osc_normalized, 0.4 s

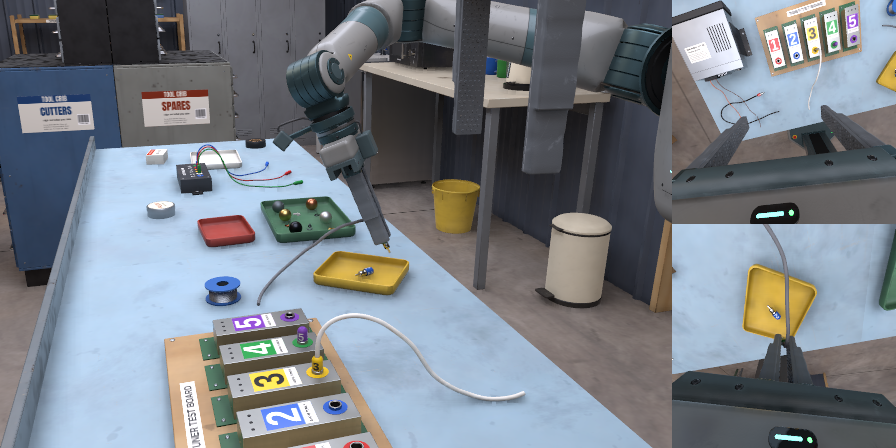R 499 -235 68, -37 14 -92, -35 -94 0, 10. L 524 229 317, 0 0 -100, 0 -100 0, 128. Camera 739 696 417, -17 -93 -33, -98 18 0

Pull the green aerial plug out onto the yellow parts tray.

[-0.002, 0.004, -0.005, 0.002, -0.001, 0.004, 1.00, 0.002, 0.001, -0.001, 0.000, 0.000, 0.000, -1.00]
